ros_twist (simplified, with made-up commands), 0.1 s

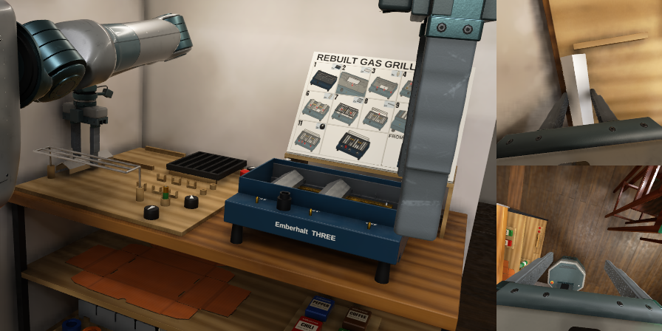R 668 -94 361, 0 0 -100, 0 -100 0, 128. L -211 765 38, -1 0 -100, 99 -13 -1, 54. Base. Camera 644 -469 468, -26 92 -27, 95 29 8

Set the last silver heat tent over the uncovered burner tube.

right_twist: {linear: {x: 0.000, y: 0.000, z: 0.000}, angular: {x: 0.00, y: 0.00, z: 0.00}}
right_gripper: {position: 0.128}
left_twist: {linear: {x: 0.041, y: -0.015, z: 0.214}, angular: {x: 0.00, y: 0.00, z: 0.00}}
left_gripper: {position: 0.044}
cmd_vel: {linear: {x: 0.000, y: 0.000}, angular: {z: 0.00}}
